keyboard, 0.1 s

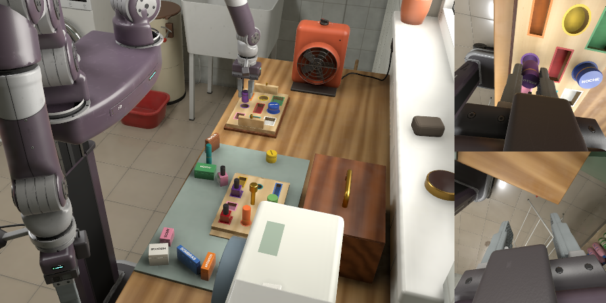R -268 660 487, 0 100 0, 30 0 -95, 60. L 76 795 1427, 0 100 0, 96 0 -28, 26. Base. Camera 1722, 1 60 80, 100 -1 0

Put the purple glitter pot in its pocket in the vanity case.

L> f7 x26
